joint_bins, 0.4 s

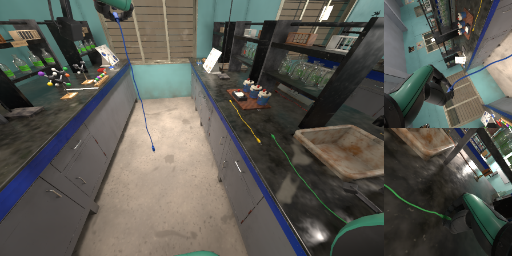R joints -45 11 50 130 6 -82 58, 111 -575 39, -8 -2 -100, 5 -100 2, 1, tips 16 35 124, 17 57 125, 7 45 63, -11 43 56, -22 42 51. L joints 87 34 -42 101 47 -76 -45, 586 128 571, 88 32 -34, -34 94 0, 1, tips 15 -35 124, 16 -58 125, 7 -45 64, -10 -42 57, -22 -42 52. Torso joints 369. Base. Head -8 38. Camera 96 -12 558, 77 -11 -63, -14 -99 0

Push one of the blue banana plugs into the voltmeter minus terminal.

127 125 127 124 127 132 127 1 128 128 128 128 128 128 128 128 128 128 128 128 128 128 128 128 128 128 128 128 128 128 0 128 128 128 128 128 128 128 128 128 128 128 128 128 128 128 128 128 128 128 128 128
